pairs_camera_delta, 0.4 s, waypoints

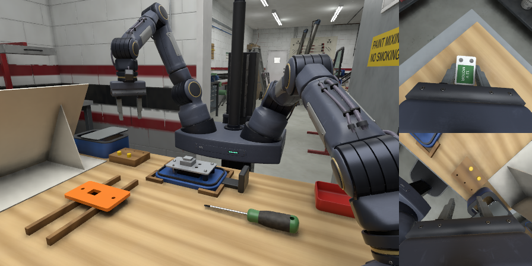R -244 -60 797, -1 96 28, -90 11 -42, 52. L 252 252 213, 17 94 -30, -95 8 -30, 43. Base. Camera 1198, 1 -96 -28

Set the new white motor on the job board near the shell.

R: position x=+1 y=+0 z=+0 rotation rx=-0.1 ry=-0.2 rz=+0.0 | L: position x=+0 y=-32 z=-10 rotation rx=+0.4 ry=-0.6 rz=+0.2 grip=-10 | base forward=+0 left=+0 turn_left=+0.0
